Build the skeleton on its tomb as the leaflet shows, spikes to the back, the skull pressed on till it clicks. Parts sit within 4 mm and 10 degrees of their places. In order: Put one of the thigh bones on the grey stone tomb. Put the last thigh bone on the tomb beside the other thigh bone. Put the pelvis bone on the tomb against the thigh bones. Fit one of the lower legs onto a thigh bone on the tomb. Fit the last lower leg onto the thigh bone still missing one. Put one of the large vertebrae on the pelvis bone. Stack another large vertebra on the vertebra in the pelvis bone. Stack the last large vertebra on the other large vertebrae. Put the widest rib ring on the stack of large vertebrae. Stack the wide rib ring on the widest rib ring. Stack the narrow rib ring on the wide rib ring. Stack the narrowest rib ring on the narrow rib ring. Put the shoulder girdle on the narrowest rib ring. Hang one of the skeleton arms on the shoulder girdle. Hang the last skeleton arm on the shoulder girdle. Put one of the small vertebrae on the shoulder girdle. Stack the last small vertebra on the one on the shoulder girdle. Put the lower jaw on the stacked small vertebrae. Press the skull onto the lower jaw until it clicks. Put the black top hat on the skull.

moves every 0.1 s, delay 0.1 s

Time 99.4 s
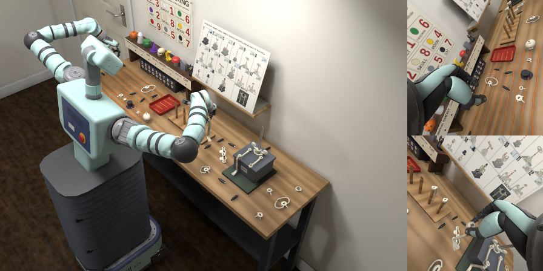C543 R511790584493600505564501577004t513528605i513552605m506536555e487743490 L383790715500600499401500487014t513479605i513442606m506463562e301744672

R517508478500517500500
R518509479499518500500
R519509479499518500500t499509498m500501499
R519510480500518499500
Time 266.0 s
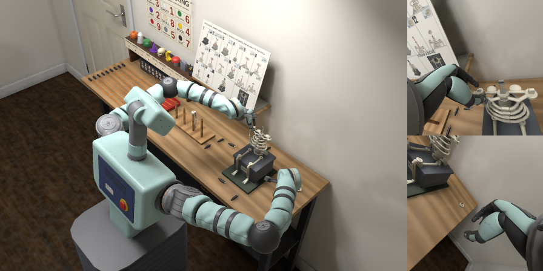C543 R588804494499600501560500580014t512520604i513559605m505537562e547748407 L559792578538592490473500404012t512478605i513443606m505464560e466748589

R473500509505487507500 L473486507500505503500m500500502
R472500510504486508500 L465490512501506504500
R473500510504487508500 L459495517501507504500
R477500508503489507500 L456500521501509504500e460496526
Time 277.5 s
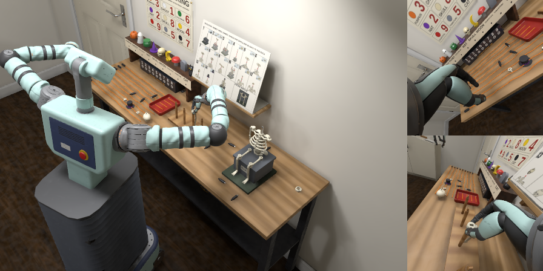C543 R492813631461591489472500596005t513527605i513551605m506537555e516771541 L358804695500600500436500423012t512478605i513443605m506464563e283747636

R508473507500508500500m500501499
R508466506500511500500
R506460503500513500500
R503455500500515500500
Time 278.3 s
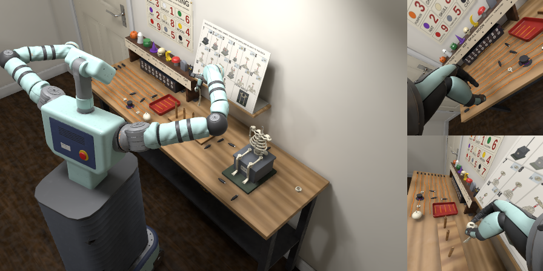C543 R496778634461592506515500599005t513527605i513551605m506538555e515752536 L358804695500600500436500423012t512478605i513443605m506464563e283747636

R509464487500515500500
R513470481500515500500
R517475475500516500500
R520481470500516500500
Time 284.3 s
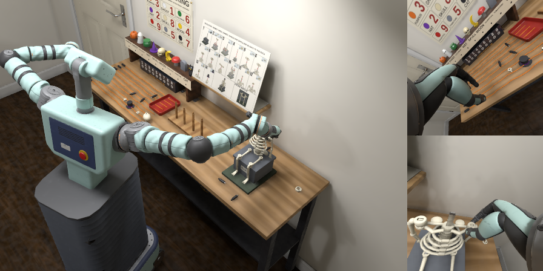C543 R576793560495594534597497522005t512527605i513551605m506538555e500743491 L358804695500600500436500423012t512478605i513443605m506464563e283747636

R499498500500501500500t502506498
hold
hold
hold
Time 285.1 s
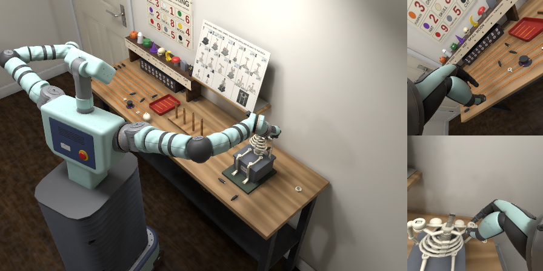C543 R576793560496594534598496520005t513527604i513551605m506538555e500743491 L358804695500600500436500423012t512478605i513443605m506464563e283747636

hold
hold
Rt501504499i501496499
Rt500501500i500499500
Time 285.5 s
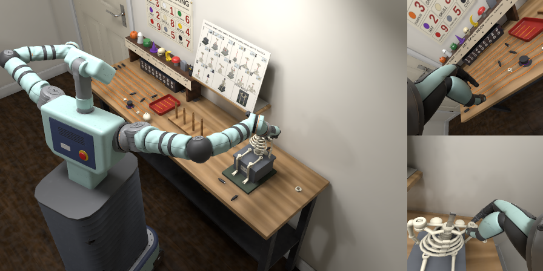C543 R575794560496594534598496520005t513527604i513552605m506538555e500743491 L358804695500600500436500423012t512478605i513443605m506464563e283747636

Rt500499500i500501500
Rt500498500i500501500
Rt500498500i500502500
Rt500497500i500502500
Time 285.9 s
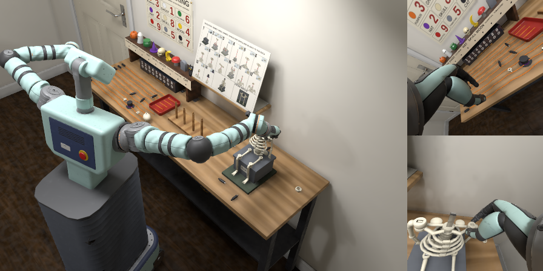C543 R575794561496594534598496520007t512526604i513553605m506538555e500743491 L358804695500600500436500423012t512478605i513443605m506464563e283747636

hold
Rt501498500m500500502
R499497499t501498500i500501500m500498504
R499489499500499500500i500501500m500498504
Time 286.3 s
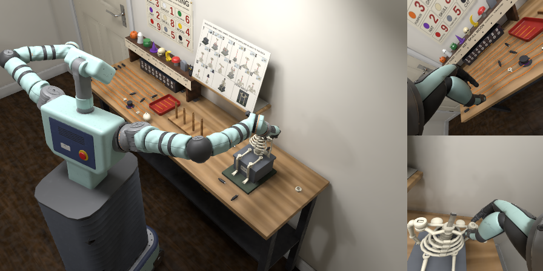C543 R575794561496594534598496520010t512523604i513555605m506538555e500743491 L358804695500600500436500423012t512478605i513443605m506464563e283747636

R499479499500497500500t500497500i500503500m500500502
R499469499500493500500t500497500i500504500m500500502
R498464500501490501500
R494470504501490501500m500500504
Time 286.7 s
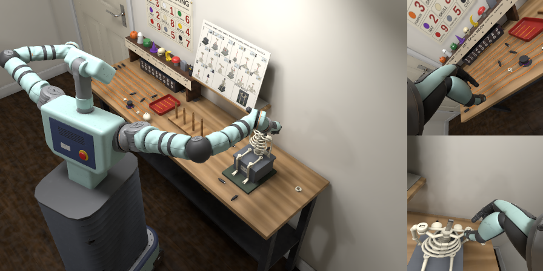C543 R575786561494594534597497526014t513521604i513558605m506537559e500743490 L358804695500600500436500423012t512478605i513443605m506464563e283747636

R489479508501492500500t500499500
R481489514500491500500
R472497519500488500500e500504498
R465505524501485501500
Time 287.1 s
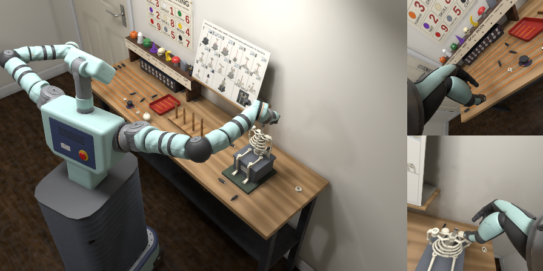C543 R570776564489594533592497539016t513519604i513560605m506536562e500743490 L358804695500600500436500423012t512478605i513443605m506464563e283747636

R462509527501483502500
R462512527501482501500
R463514526501482501500
R464515526501482502500
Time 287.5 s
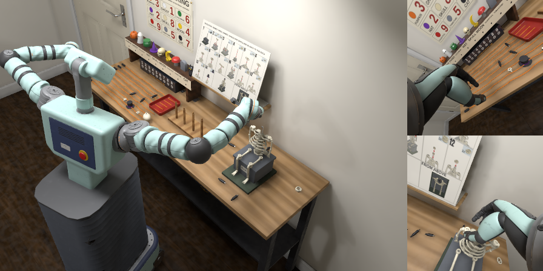C543 R554781576480593530579497561016t513519604i513560605m506536563e500744490 L358804695500600500436500423012t512478605i513443605m506464563e283747636

R464515526501482502500
R465514525501482502500
R465514524501482502500
R465514525501482501500
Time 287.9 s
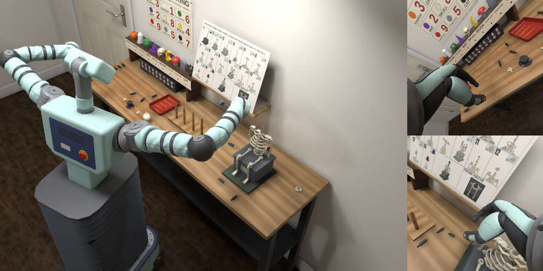C543 R536788589470592523557498582016t513519604i513560605m506536563e503744495 L358804695500600500436500423012t512478605i513443605m506464563e283747636

R466514525500482501500
R466514524500482502500
R465513524500482502500
R465513525500482501500
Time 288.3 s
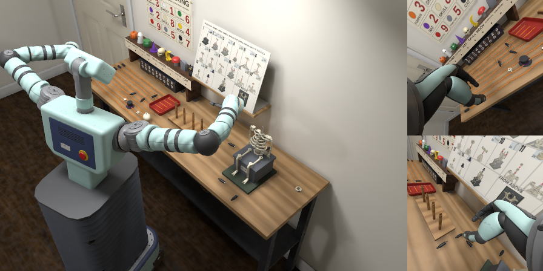C543 R523794599464592515535499594016t513519604i513560605m506536563e507745502 L358804695500600500436500423012t512478605i513443605m506464563e283747636

R465514525501482501500
R465514525501482501500e510502533
R465514525500483501500
R463514526500483501500
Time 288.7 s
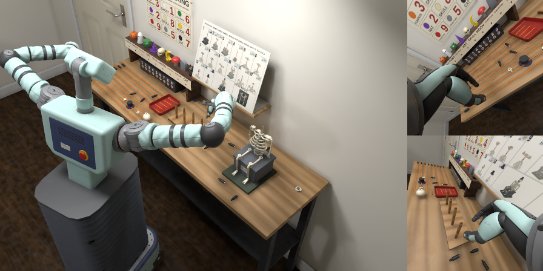C543 R507801610459591504508499600016t513519604i513560605m506536563e512746515 L358804695500600500436500423012t512478605i513443605m506464563e283747636

R462515527500482501500
R462515528500483501500
R461515528500483501500
R460515527500483501500
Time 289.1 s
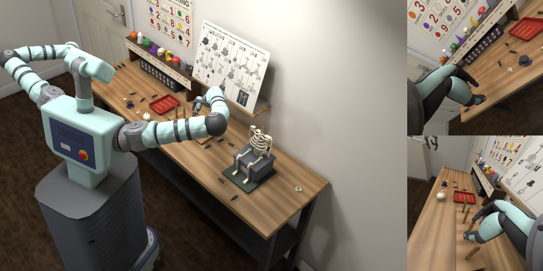C543 R489810624459591490477500597016t513519604i513560605m506536563e515752538 L358804695500600500436500423012t512478605i513443605m506464563e283747636

R460516527500485501500e496525546
R460516528500488501500e493526544
R460516528500491501500
R460516527500495500500
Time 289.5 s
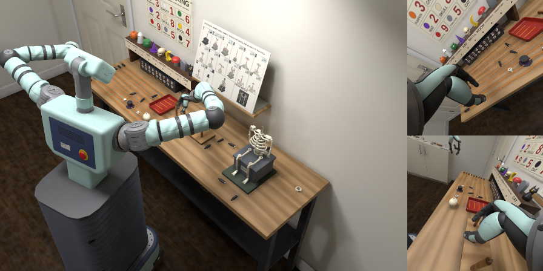C543 R473816635460590481458500591016t513519604i513560605m506536563e513760553 L358804695500600500436500423012t512478605i513443605m506464563e283747636

R460515527
R461515527
R461515527e478509536
R461516527e475509535
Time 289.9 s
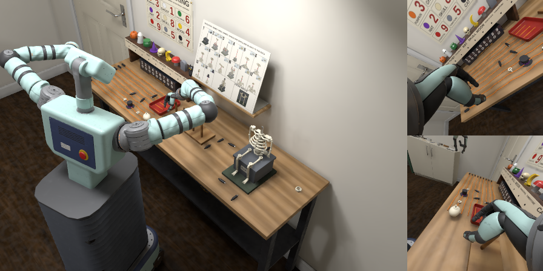C543 R455824648461589478453501588016t513519604i513560605m506536563e506766571 L358804695500600500436500423012t512478605i513443605m506464563e283747636

R462516527e472512534
R462515527e469513532
R462515527e466515531
R465514525e466515527
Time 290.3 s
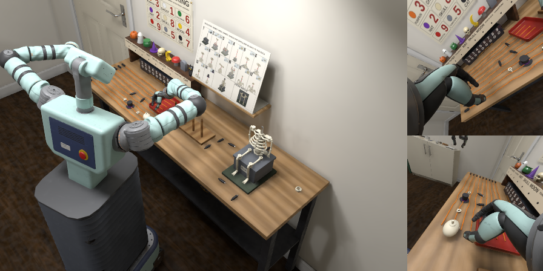C543 R437832661461589478453501588016t513519604i513560605m506536563e494771586 L358805695500600500436500423012t512478605i513443605m506464563e283747636

R469513522e467515522
R477509517e472512516
R486505510
R494501504
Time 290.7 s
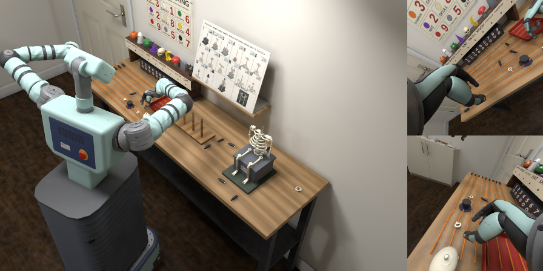C543 R422839672461589478453501588016t513519604i513560605m506536563e478777597 L358805695500600500436500423012t512478605i513443605m506464563e283747636

hold
R501498499
hold
R500498499501500500500
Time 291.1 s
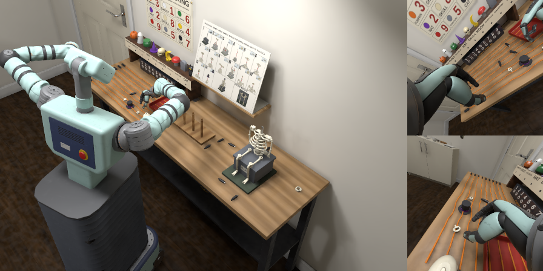C543 R422839673461590479454500589016t513519604i513560605m506536563e478778597 L358805695500600500436500423012t512478605i513443605m506464563e283747636

hold
hold
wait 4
R495503495
R490508491
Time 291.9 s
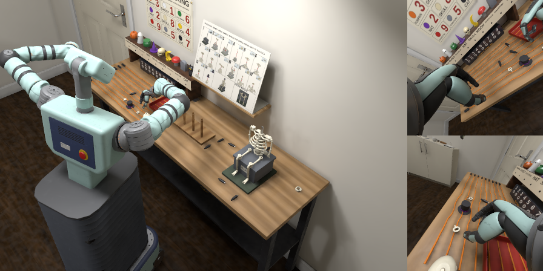C543 R421839673461590480454500589016t513519604i513560605m506536563e478778597 L358805695500600500436500423012t512478605i513443605m506464563e283747636

R488510490
R488511490
R492511493
R497510496500499500500
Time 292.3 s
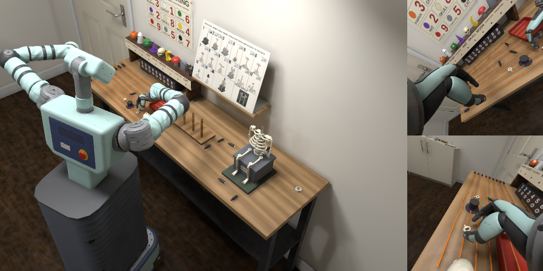C543 R416845669461590480454500589016t513519604i513560605m506536563e477779597 L358805695500600500436500423012t512478605i513443605m506464563e283747636

R499508498
R500507498
hold
hold
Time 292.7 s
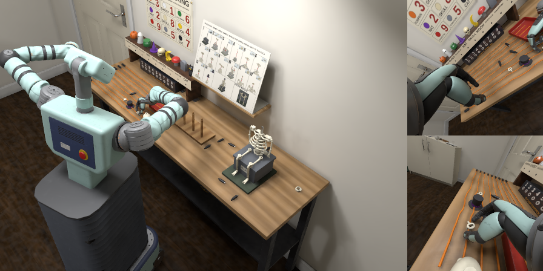C543 R416849669461590479453500588016t513519604i513560605m506536563e476783597 L358805695500600500436500423012t512478605i513443605m506464563e283747636

Rt500502500i500498500
Rt500504500i500495500
hold
R500499499t500504500i500495500
Rt500504500i500495500
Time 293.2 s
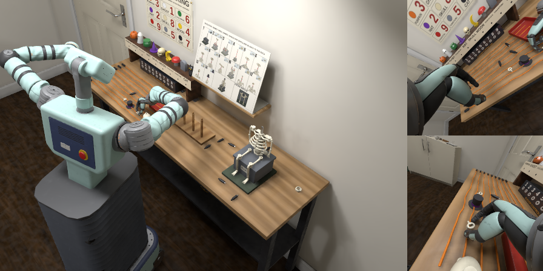C543 R416849669461590479453500588010t513523604i513556605m506536563e476783597 L358805695500600500436500423012t512478605i513443605m506464563e283747636

R500499498t499503500i500495500
Rt499503500i500494500
Rt499504500i500494500
Rt500502500i500496499
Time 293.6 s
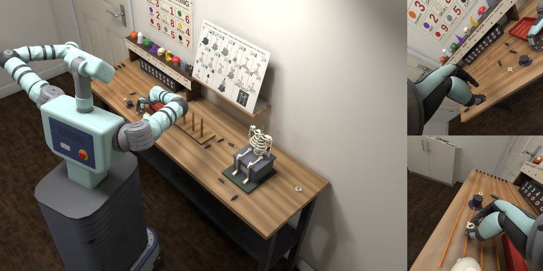C543 R415849669461590480453500588007t513525604i513553606m506536563e476783597 L358805695501600500436500423012t512478605i513443605m506464563e283747636

Rt501506498i501492497m500500498
Rm500500497
Rt501508498i502491498
Ri501492498m500500497
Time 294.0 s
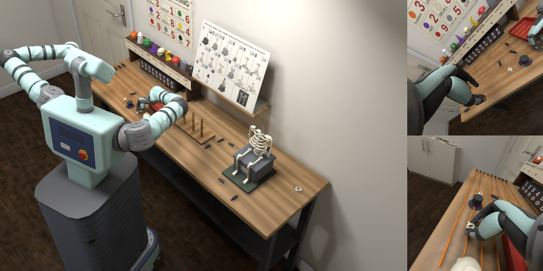C543 R416849669461590479453500588005t513526604i513550605m506537560e476783597 L358805695500600500436500423012t512478605i513443605m506464563e283747636

Rm500500497
hold
R500498498t500508498m500500497
R500490498
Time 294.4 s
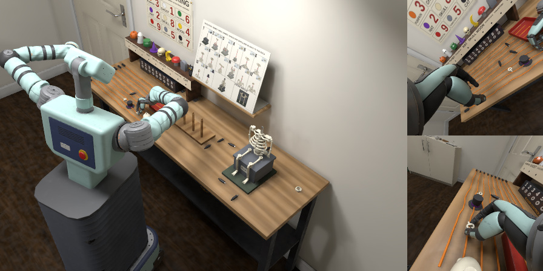C543 R416849669461590479453500588005t513526605i513550606m506537557e476783597 L358805695501600500436500423012t512478605i513443605m506464563e283747636

R501480498t500507498i501494498m500500498
R502473497t500505499i501495499e506479501
R505469495m500500501
R513471488
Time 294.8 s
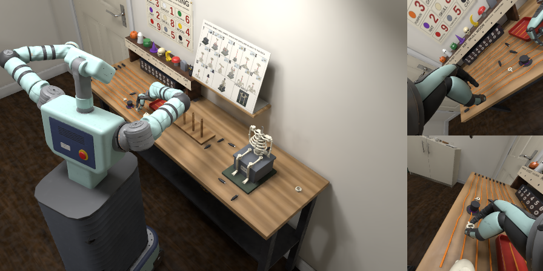C543 R417838668461590480453500588005t513526605i513551606m506537555e480774597 L358805695501600500436500423012t512478605i513443605m506464563e283747636

R522474481500500500500t500506498
R529475475t500507498i501494498
R535475470t500508498i501493498
R537476468i501492497m500500499e532483469
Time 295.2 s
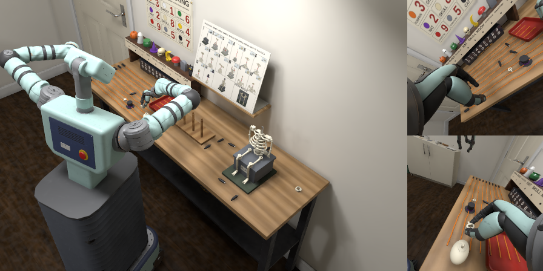C543 R427829660461590480454499589005t513526604i513551606m506537556e489766591 L358805695501600500436500423012t512478605i513443605m506464563e283747636

R538477468e529484467
R538478467m500501498
R538479467
R538479467499501500500
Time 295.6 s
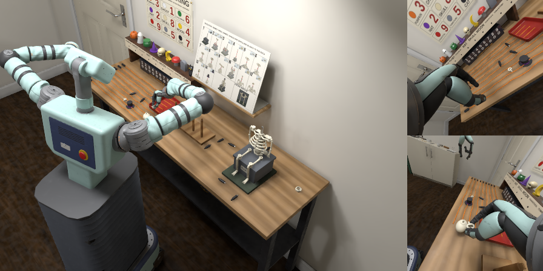C543 R443819646461590481454499589005t513526605i513550605m506537555e503758575 L358805695501600500436500423012t512478605i513443605m506464563e283747636

R539479467499504500500
R539479467499509500500e516485453
R538478467499514501500e512481450
R537479468499517501500e507482449
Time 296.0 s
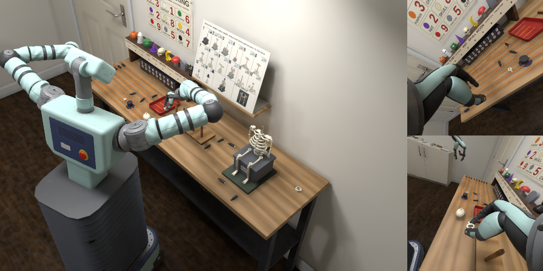C543 R460810631460590485464499593005t513526605i513550605m506538554e512753554 L358805695501600500436500423012t512478605i513443605m506464563e283747636

R536480469499518500500
R535481469499518500500
R534481470499518500500
R533482472499518500500
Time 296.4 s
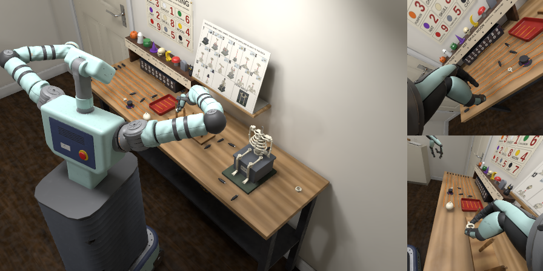C543 R476802618456590497491499600005t513526605i513550605m506538554e514745530 L358804695501600500436500423012t512478605i513443605m506464563e283747636

R532482472499518500500
R531482473499518500500
R530483473500518500500
R530484473500518500500
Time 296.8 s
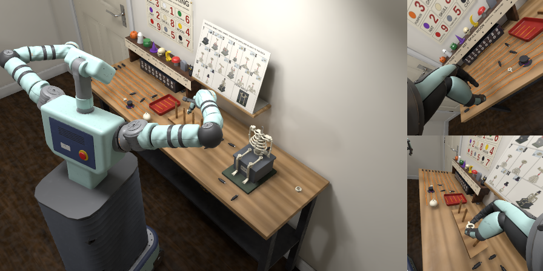C543 R490794607457590509519500598005t513526605i513550605m506538554e510744509 L358804695500600500436500423012t512478605i513443605m506464563e283747636

R530483474499518500500
R529483474499518499500
R528483474500518499500
R528483475500518500500e486506476
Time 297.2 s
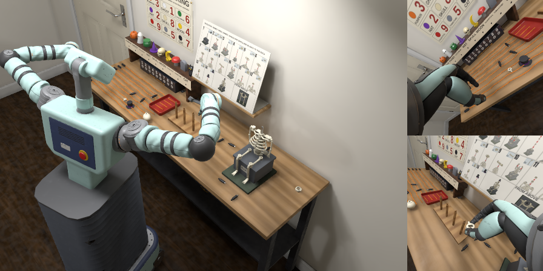C543 R503787595461590520546500589005t513526605i513550605m506538554e503745494 L358804695500600500436500423012t512478605i513443605m506464563e283747636

R528483475499518500500
R528484474499519500500
R529484475500519500500
R530485476500518500500
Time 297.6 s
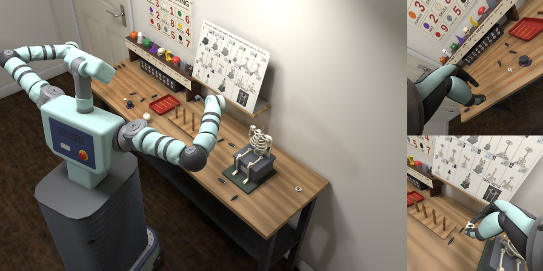C543 R516781584468590530569500572005t513526605i513550605m506538554e496747483 L358804695500600500436500423012t512478605i513443605m506464563e283747636

R532487476499518499500
R534489477499518499500e494501494
R535491478500518500500e497501497
R538494480500518500500e499498500
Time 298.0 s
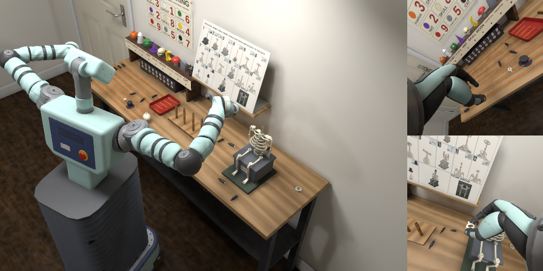C543 R534775573479590539588501547005t513526605i513550605m506538554e491747478 L358804695500600500436500423012t512478605i513443605m506464563e283747636

R541497482499518499500e503496504
R543501484499518499500e506496507
R545504486500518499500e508496510
R544508489500517499500e511496513
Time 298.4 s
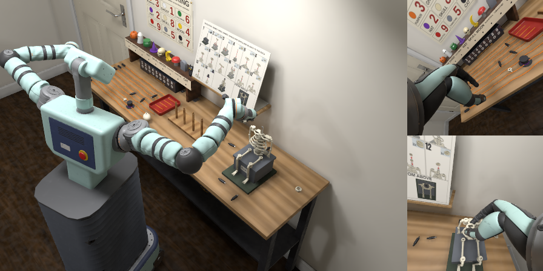C543 R553776566490590543598501521005t513526605i513550605m506538554e493745481 L358804695500600500436500423012t512478605i513443605m506464563e283747636

R540509492500516499500e513497515
R530508495499512499500
R519506497499507499500
R509502499500503499500
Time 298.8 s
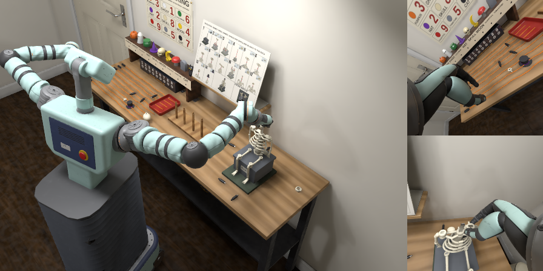C543 R567779563497590543600501504005t513526605i513550605m506538554e496744485 L358804695500600500436500423012t512478605i513443605m506464563e283747636

Rt499507498i501494499
Rt499505499i501496499m500499501
Rt499506499
Rm500499502
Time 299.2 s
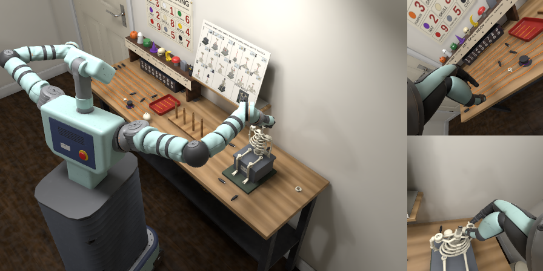C543 R568780563499590543600500502005t513526605i513551606m506537555e497744486 L358804695500600500436500423012t512478605i513443605m506464563e283747636

hold
hold
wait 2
R499499506500501501500
R499499512
